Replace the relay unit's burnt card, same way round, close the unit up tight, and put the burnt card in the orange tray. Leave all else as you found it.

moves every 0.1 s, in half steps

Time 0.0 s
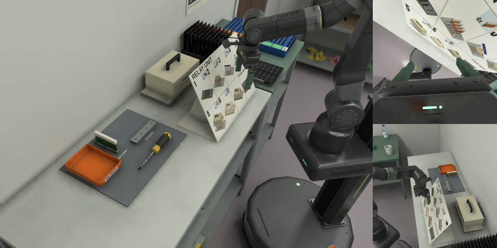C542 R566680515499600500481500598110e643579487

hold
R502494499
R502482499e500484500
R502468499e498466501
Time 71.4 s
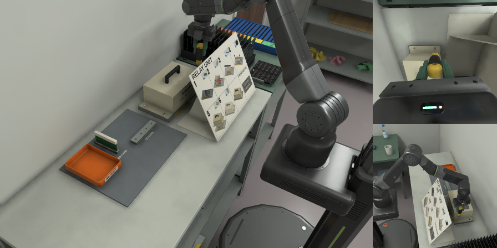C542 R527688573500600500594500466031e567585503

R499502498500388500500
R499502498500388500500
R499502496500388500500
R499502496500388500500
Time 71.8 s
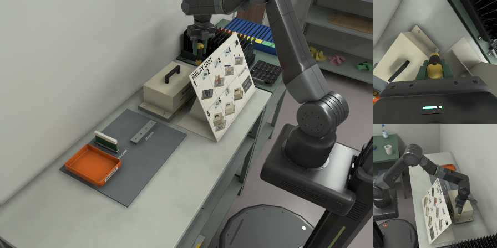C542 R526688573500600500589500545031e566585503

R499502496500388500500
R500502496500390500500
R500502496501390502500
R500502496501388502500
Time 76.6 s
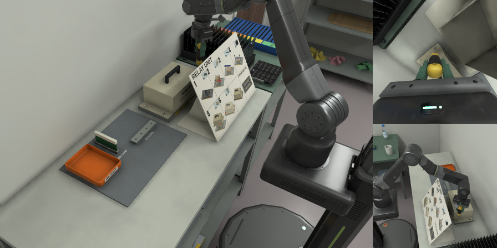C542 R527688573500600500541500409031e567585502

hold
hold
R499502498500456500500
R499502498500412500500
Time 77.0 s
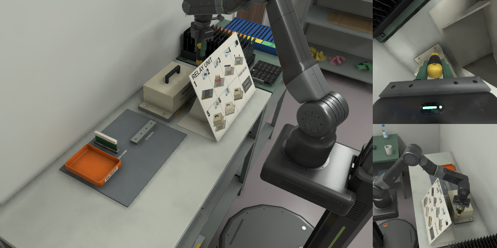C542 R527688573500600500552500414031e567585503

R499502498500394500500
R499502498500392500500
R499502498500392500500
R499502498500390500500
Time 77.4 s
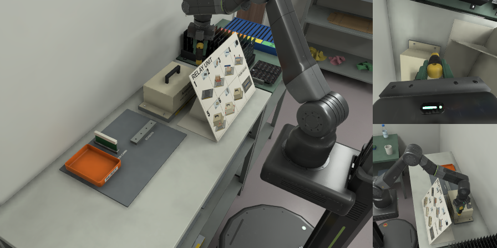C542 R526688573500600500599500486031e567585503

R499502496500390500500
R499502496500392500500
R499502496500392500500
R499502496498392501500
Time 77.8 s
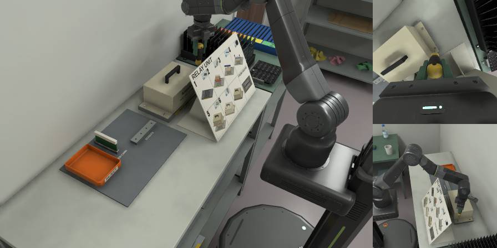C542 R526688573500600500579500561031e566585503

R499502496500392500500
R500502496500390500500
R500502496500390500500
R500502496500392500500
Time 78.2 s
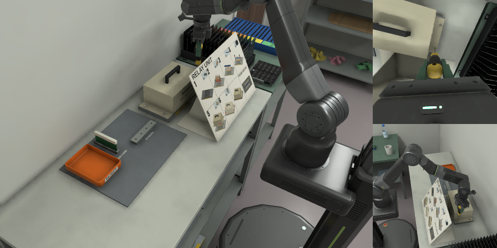C542 R526688573500600500512500599031e566585502

R502502495500392500500
R502502495500392500500
R502502495500392500500
R502502495500390500500
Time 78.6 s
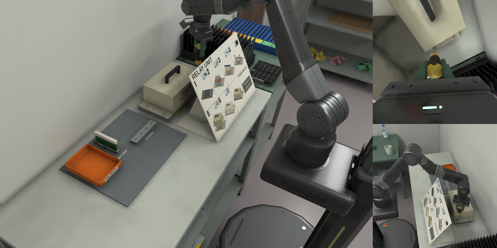C542 R526688572500600500437500578031e567585502

R503502497500390500500
R503502497500392500500
R503502497500392500500
R503502497500392500500
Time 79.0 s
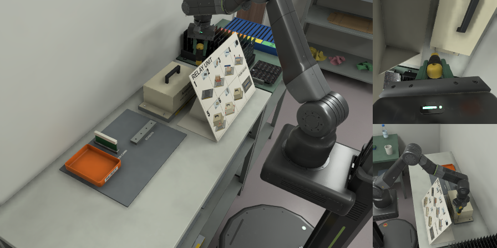C542 R526688572500600500400500510031e567584502

R504502499500392500500
R504500499500400500500
R504496499500442500500
R501490497500496500500
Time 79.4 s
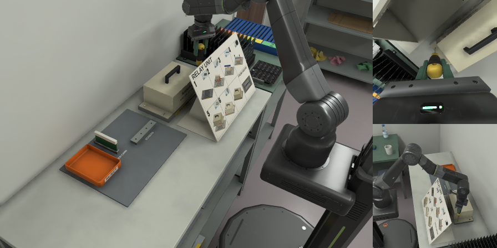C542 R527688572500600500410500457031e567584502

R499490496500548500500
R499494496500586500500
R499496498502602499500
R499498498502604499500
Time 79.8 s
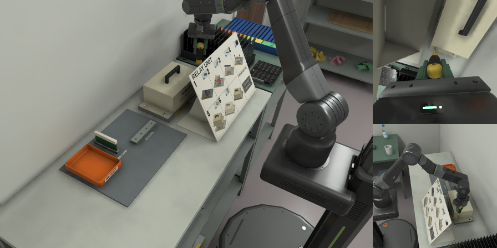C542 R526687572500600500402500518031e567584502

R497498497500604500500
R497498499500606500500
R500498500500606500500
R499498498500604500500
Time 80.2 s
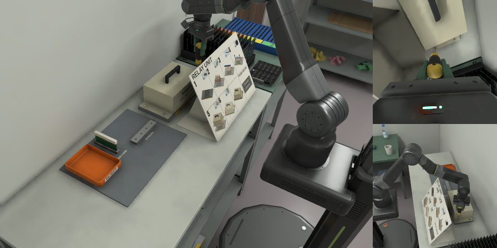C542 R526687572500600500436500577031e567584502

R499498498500604500500
R500498500501606497500
R502498499499606498500
R502498499500606500500
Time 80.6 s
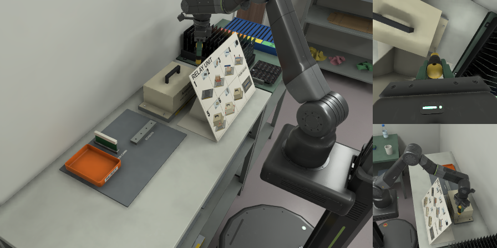C542 R526687573500600500509500600031e567585502

R502498499500606500500
R502498499502604499500
R502498499502604499500
R502496499500606500500
